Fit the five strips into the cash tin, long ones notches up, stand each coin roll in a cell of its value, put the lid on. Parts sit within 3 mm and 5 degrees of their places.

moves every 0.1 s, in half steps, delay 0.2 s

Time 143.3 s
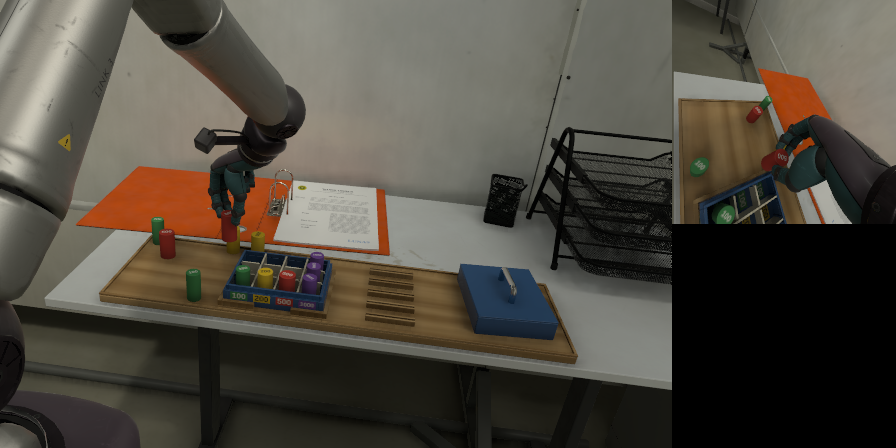C526 R467603460500600501438499578020t515529624i524564625m506563625r491540558l479540552e455501376

R595502451
R575508461
R557512470r500501499
R533510482
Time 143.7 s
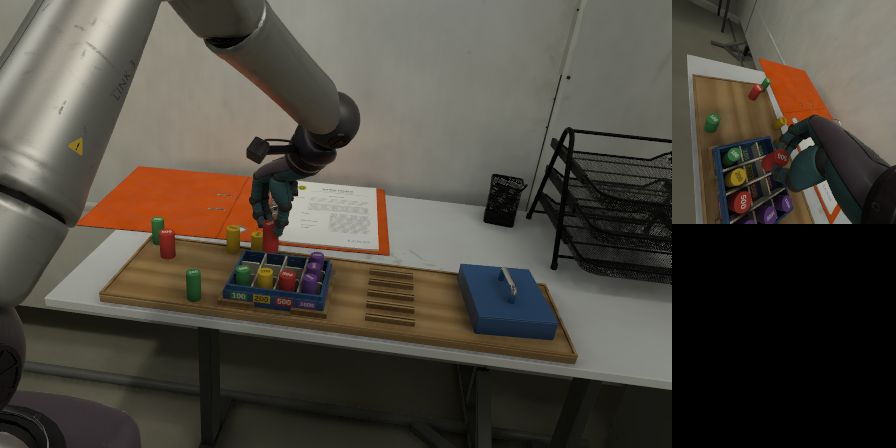C526 R484603452500600501438499578020t515529624i524564625m506563625r490541557l478541551e462501374

hold
R503500498502502499500
hold
hold
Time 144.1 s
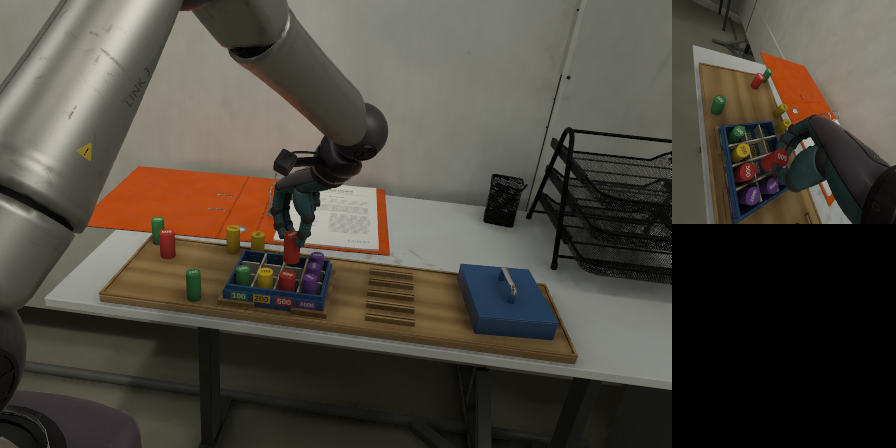C526 R490605449499600501438499578020t515529624i524564625m506563625r490542556l478541551e465502374

hold
hold
R501520497e514510503
R501542497501498502500
R502558499
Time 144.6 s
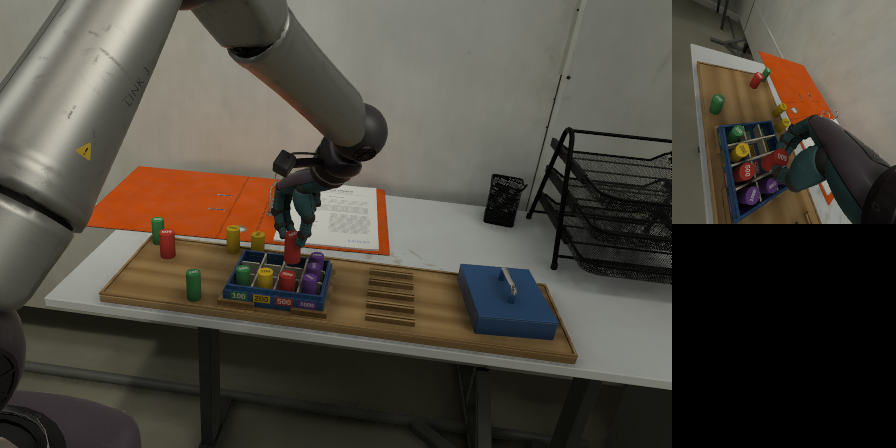C526 R490605449500600502438499579020t515529624i524564625m506563625r490542556l478541551e465502374

R500560500
R499550498
R499538498
R499522498
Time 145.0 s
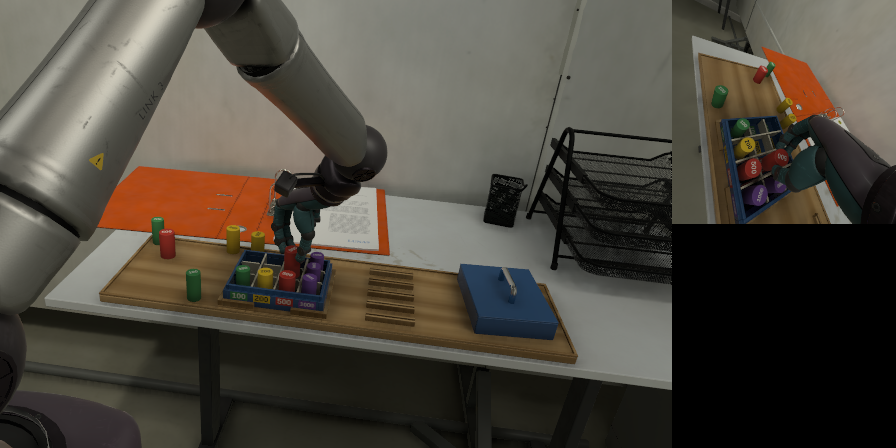C526 R490615449499600502438498578020t515529624i524564625m506563625r490542556l478541551e468508377

hold
hold
hold
Rt500509498i500496499m499495498r500501500
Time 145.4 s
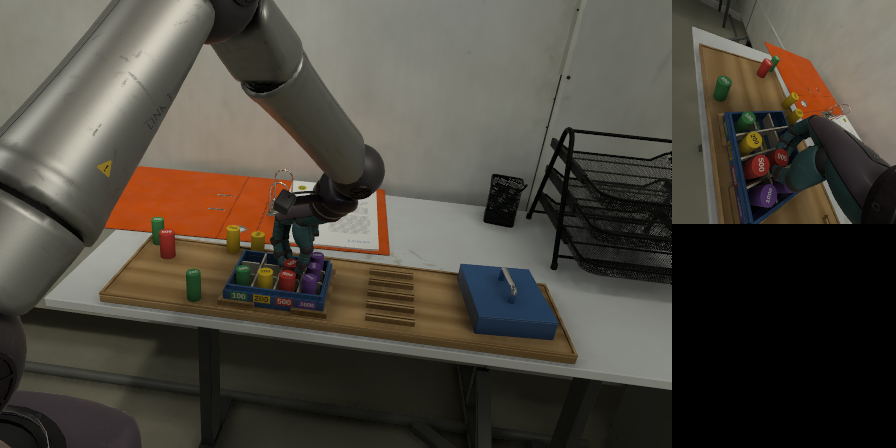C526 R490619449499600502438498578020t515529624i524564625m506562625r490542556l478541551e469509378

Rt500503499i500499499m500498499
Rt500499500i500501500m500501500r500499500
Rt500497500i500503500m501503500r500499500
Rt500495500i500505500m500505500
Rt500494500i500507500m500509500r500500503l500500503
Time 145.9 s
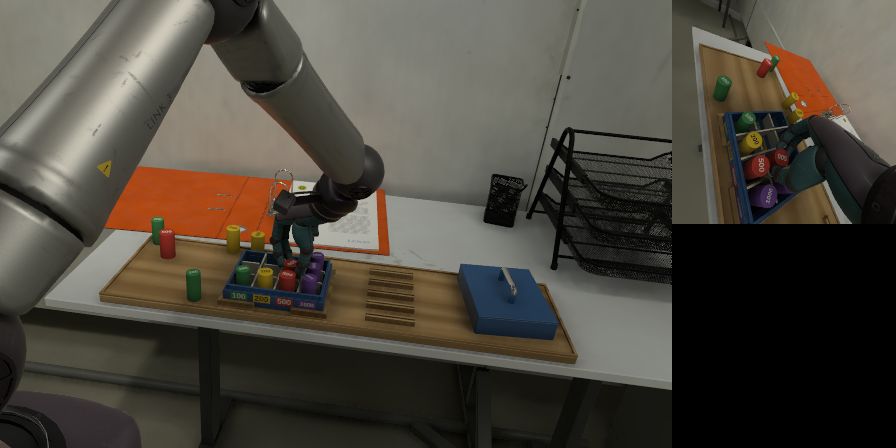C526 R490619449499600502438498578023t515527624i524566625m506564625r490542556l478541551e469509378

Rt500496500i500504500m500507500r500499504l500499503
Rm500504500r500499507l500500505
R501494497l501499504
R499472498m500499500r500499504l500500503
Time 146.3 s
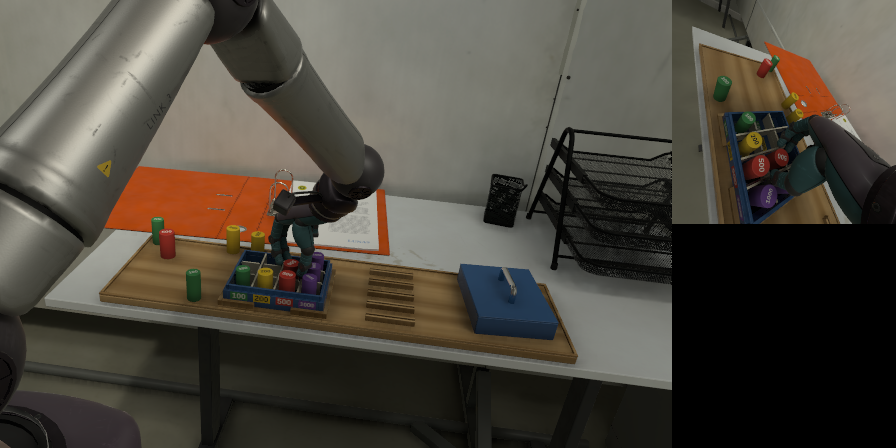C526 R490619449499600502438498578035t515522624i524572625m507572625r490541561l478541554e469509378

R495450503r500500502
R472442527r500500502l500500502
R447454551499500498500
R426472574
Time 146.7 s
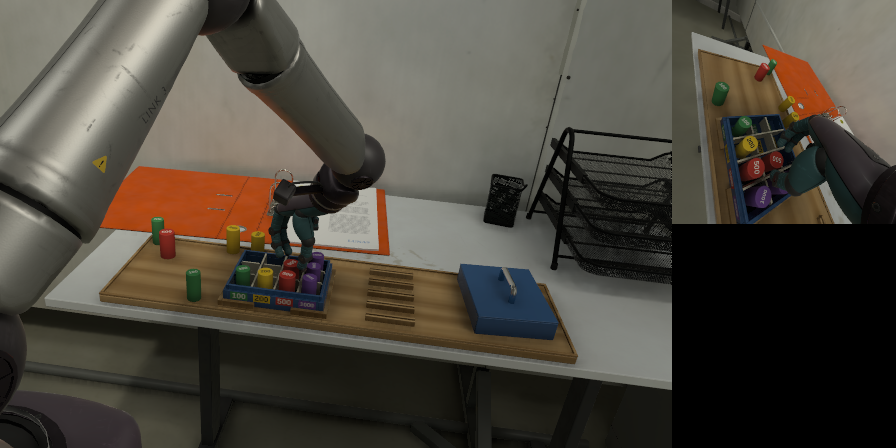C526 R489613450499600502438498578035t515521624i524571625m506571625r490540565l478540558e467506377

R417486583l500499501e458520531
R416494584e460528534
R416496582500500500500e461532536
R422500576l501500500e461536536
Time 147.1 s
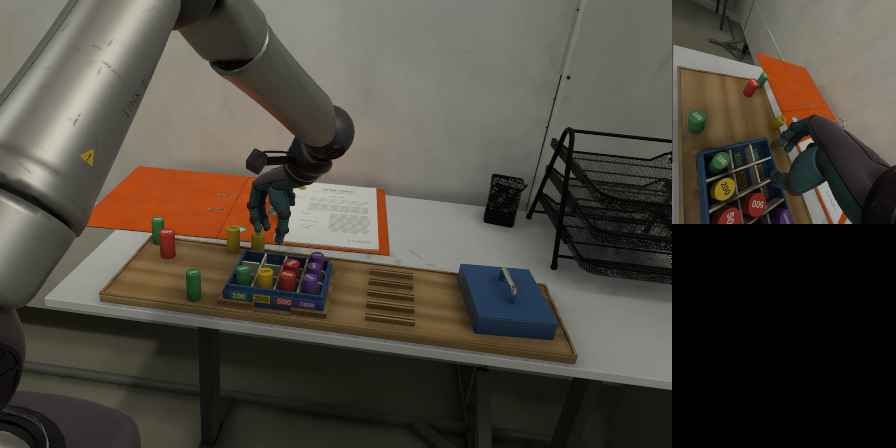C526 R476609464500600501438499578035t515521624i524571625m506571625r490540566l478539559e459508381

R431502568500500500500e466536533
R446508554
R460512538500500500500
R476510522
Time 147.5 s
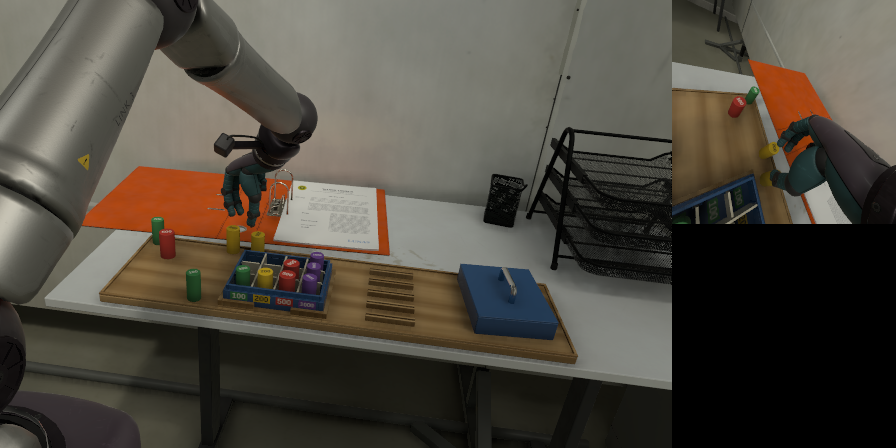C526 R463610476500600500438500578035t515521624i524571625m506571625r490540566l479539559e453514387

hold
hold
hold
hold
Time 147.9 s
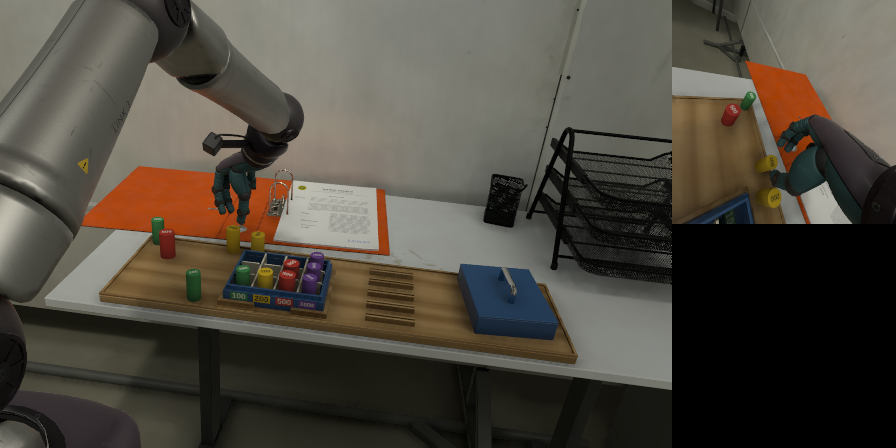C526 R460611479500600500438499578035t515521624i524571625m506571625r490540566l479539559e451517389

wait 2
R501518497
R500536496
R500548496
R501542497
R502526499
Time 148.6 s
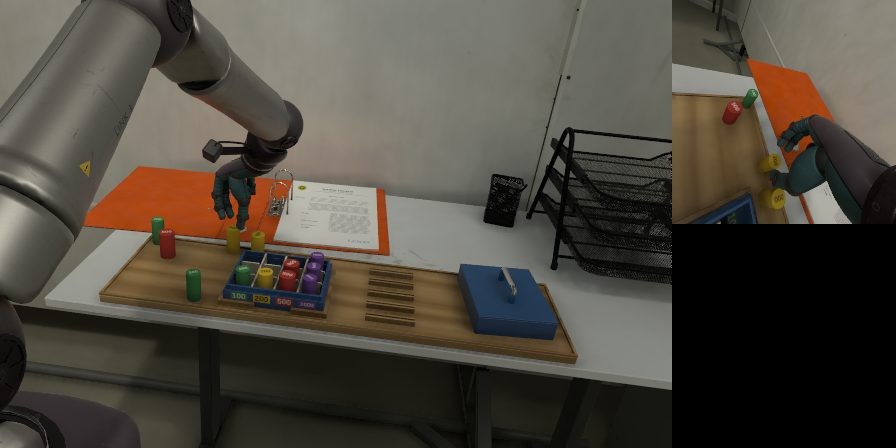C526 R460616479499600500438499578035t515521624i524571625m506571625r490540566l479539559e452519390

hold
R499502498
hold
hold
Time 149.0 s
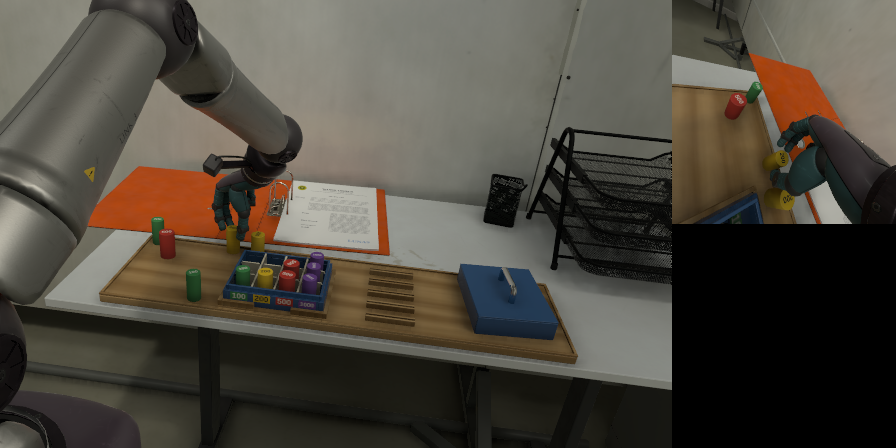C526 R460620479500600500438499578035t515521624i524571625m506571625r490540566l479539559e452521391

hold
Rt500505500i500496500m500495500
hold
Rm500495500
Rt500504500i500496500m500495500
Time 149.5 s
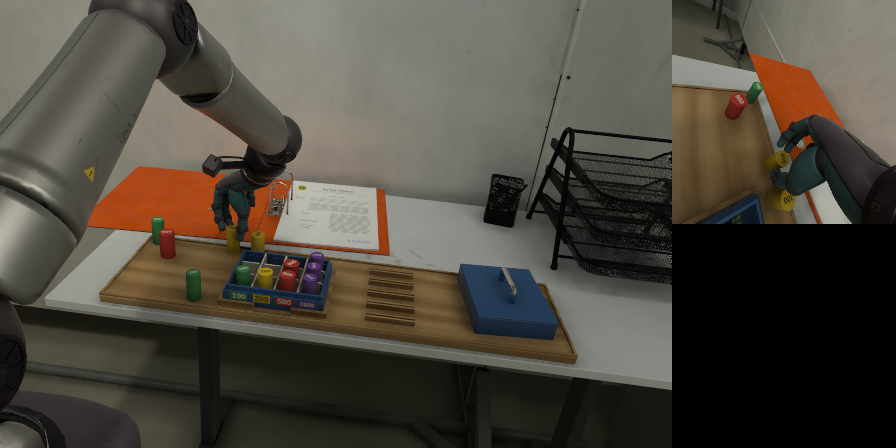C526 R460620479500600500438499578029t515525624i524569625m506568625r490540566l479539559e452521391

Rt500504500m500495500
Rt500504500i500496500m500495500
Rt500499500i500496501m500499500
hold
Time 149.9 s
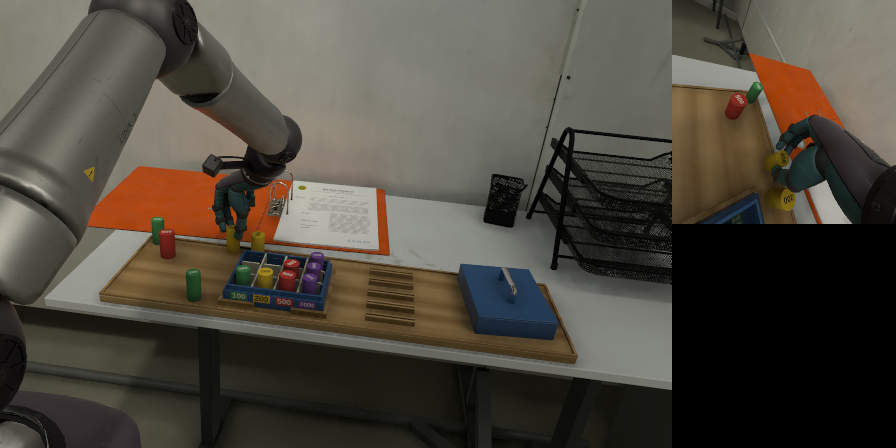C526 R460620479500600500438499578022t515528625i524565625m507563626r490540566l479539559e452521391

Ri500495500
Ri500493500
Rt500502499i500498499m500499499
Rt501508499i499498499m500496499
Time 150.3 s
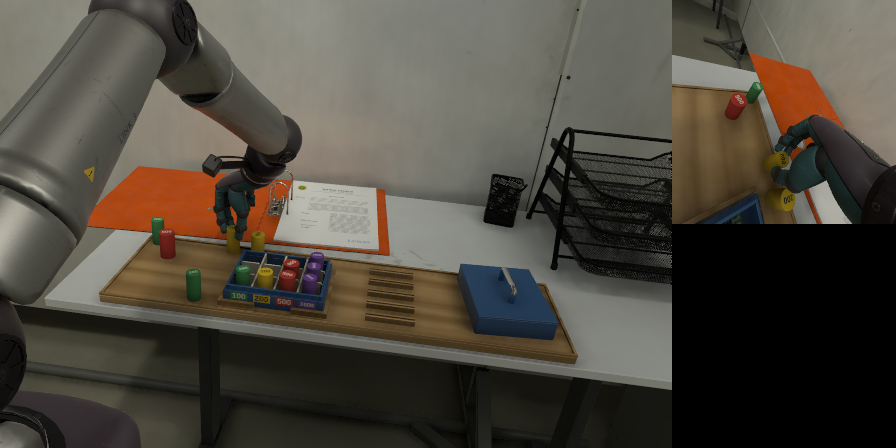C526 R460620479500600500438499578021t515526625i524560626m507563626r490540566l479539559e452521391

Rt501513497i499497498m500495498r500500497l500500497
Rt501511498
R502484499i499494498m499495498r500500497
R502458499r500500497l501500498
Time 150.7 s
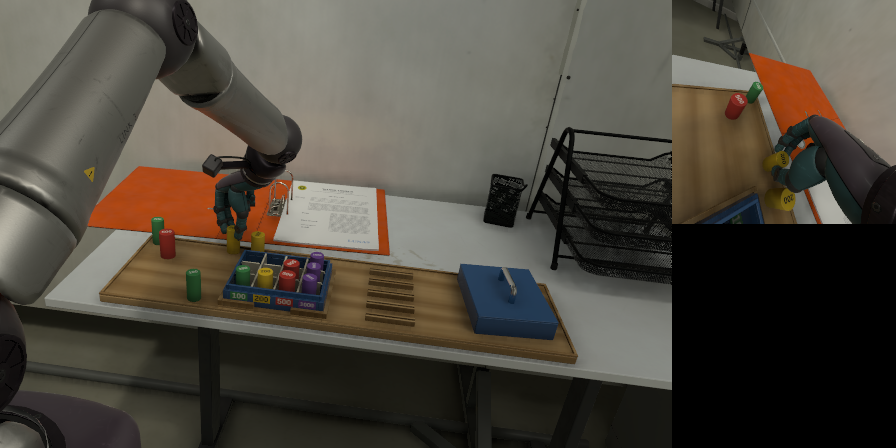C526 R460620479500600500438499578019t515528624i524561626m507562625r490540563l479540557e452521391

R505430492l501501498
R512410478e497446469
R528418457r500500497l500500498e505438459
R545440432e518436454
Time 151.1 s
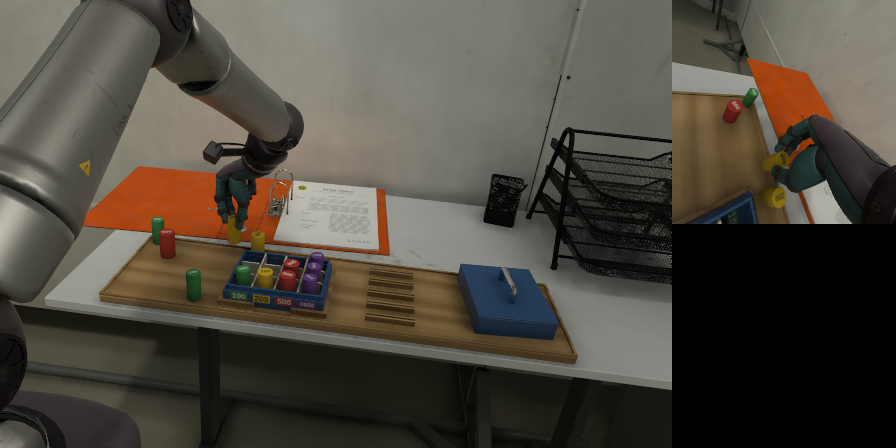C526 R461611478500600501438499578018t515528624i524560625m506562625r490540561l479540555e451515388

R560468414l500500498
R565486406500500500500r499501498l500501498
R563496407t501511497m500495498
R555500414t501510497
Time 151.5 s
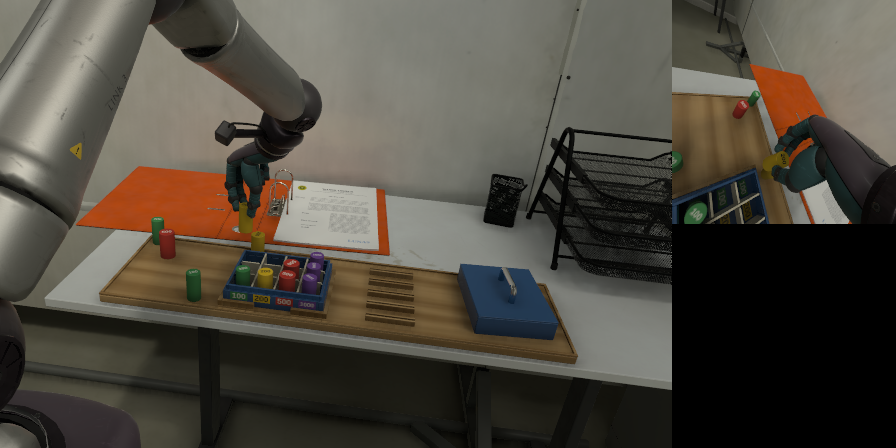C526 R470603465500600501438499578018t515528624i524560625m506562625r490540558l479540553e455505380

R548504429500500500500t501509498r500501499l500501499
R538510444
R525512461r500501499
R512508478500500500500
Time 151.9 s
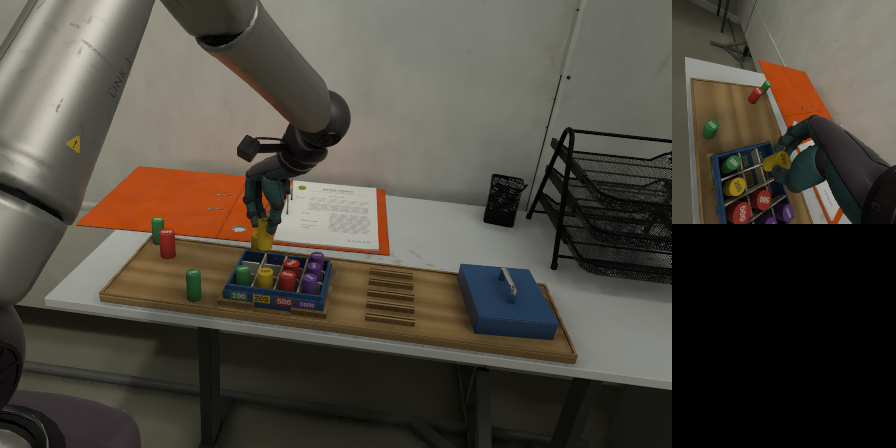C526 R479604453500600501438499578018t515528624i524560625m506562625r490542557l478542551e459500374

hold
hold
R501498497
hold
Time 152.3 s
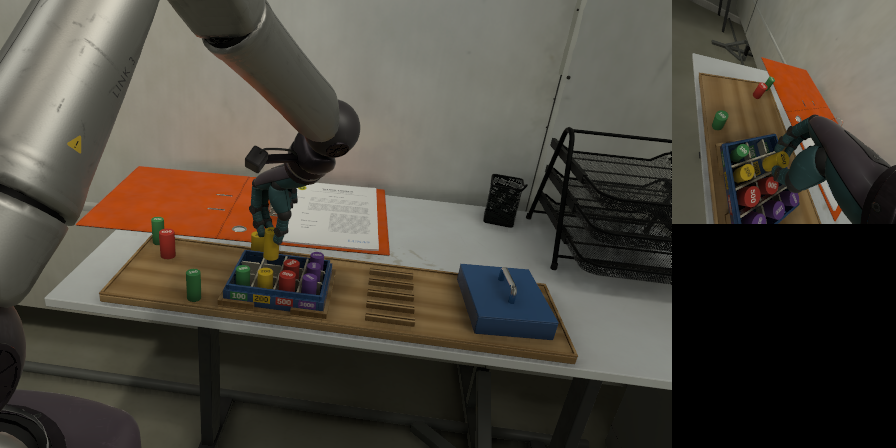C526 R481605450500600501438499578018t515528624i524560625m506561625r490542556l478542551e460500374

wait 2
R497520499501500497500
R494542499500500496500
R494560499500500496500e513526518
R497560499
R501552497
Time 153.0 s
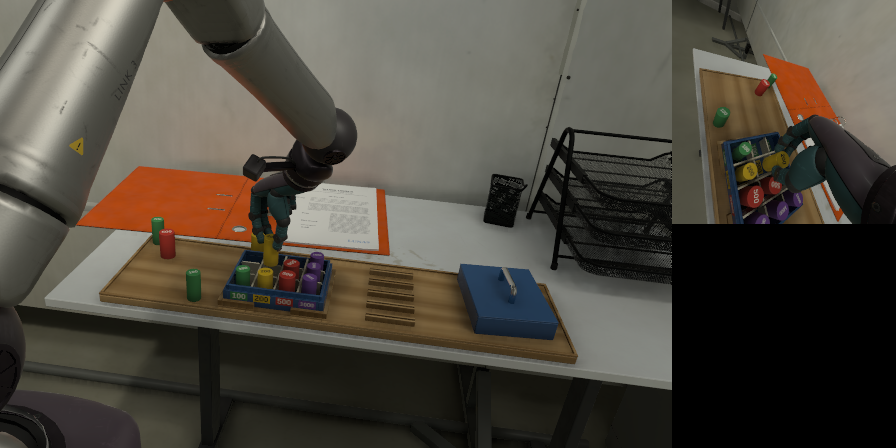C526 R480611450501600501438500578018t515528624i524560625m506561625r490542556l478542551e461502375

R499538498
R499524498
R499510498
hold
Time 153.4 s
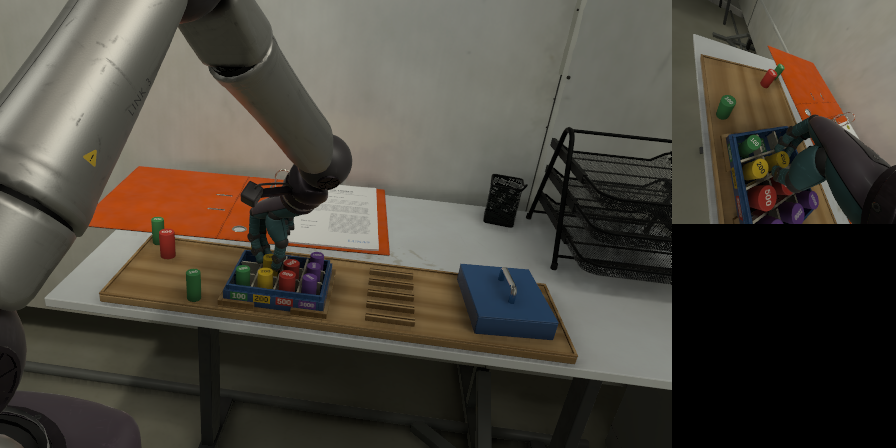C526 R480618450502600501438500578018t515528624i524560625m506561625r490542556l478542551e463506378

hold
Rt500507499i499496499m500496499r500501500
Rt500502500i500499500m500499500
Rt500499500i500501500m500501500r500499500
Rt500497500i500503500m500503500r500499500
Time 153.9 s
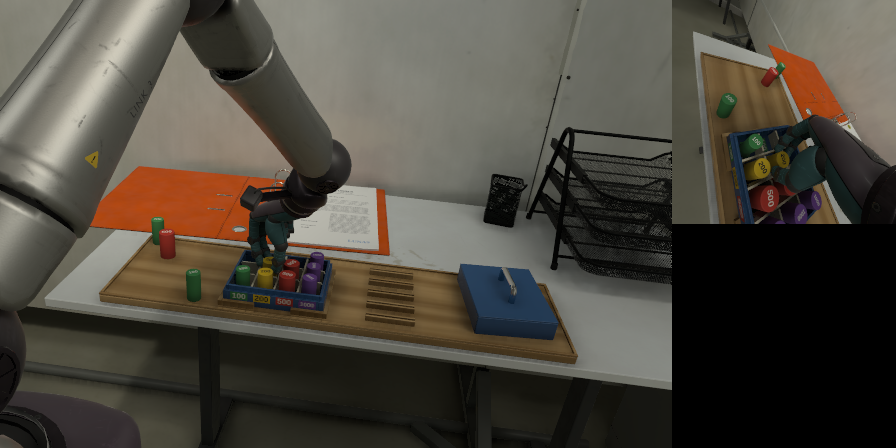C526 R480619450502600501438500578019t514527625i524560626m506562625r490543556l478542551e463506378

Rt500495500i500505500m500505500
Rt500494500i500510500m500508500r500500503l501498502
Rt501498500i500508500r500499504l501497503
Rr500499508l500499504
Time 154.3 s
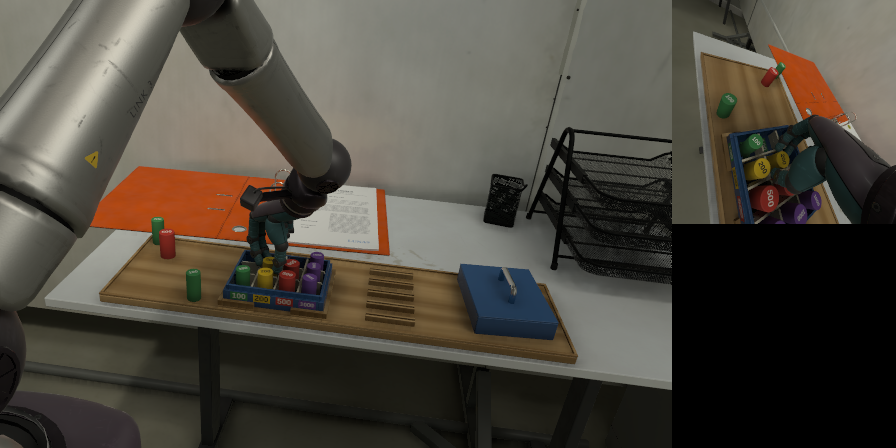C526 R480619450502600501438500578029t514522625i524566626m506567625r490541557l478541551e463506378

Rr500499506l500499503
Rt500501500
R499494498r500500502l500500502
R496468500l500500502
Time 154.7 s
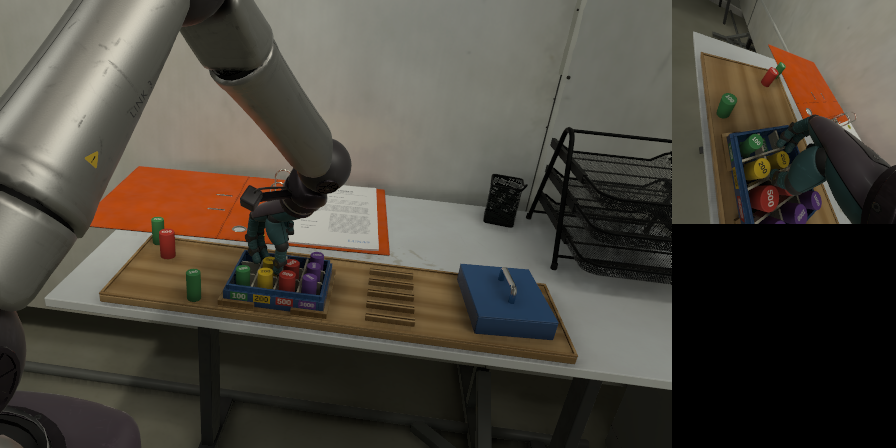C526 R480619450502600501438500578034t515522625i524571626m506571625r490540564l479539556e463506378

R485440507500496500500r500500501
R453438527500492500500l500500502
R419456547500486500500
R390480562498484501500
